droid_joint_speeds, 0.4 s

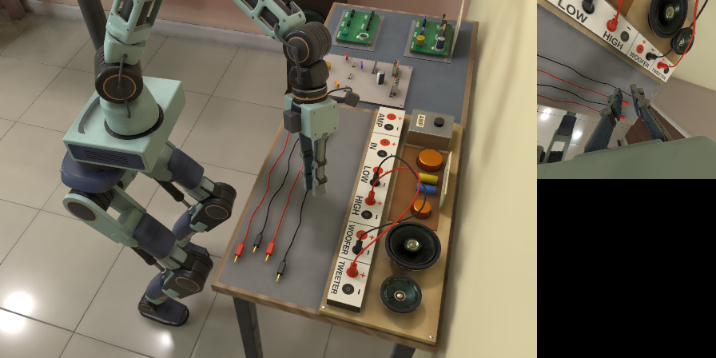R joints -27 24 -49 99 2 51 -61, 526 -184 993, 13 -33 -93, 66 -68 33, 21. Torso joints 276. Base. Camera 630 -831 1801, -19 61 -77, 97 24 -5

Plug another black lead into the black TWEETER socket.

[0.04, 0.19, 0.01, 0.01, -0.34, -0.02, -0.32, 0.85, 0.000, 0.000, 0.000, 0.000]
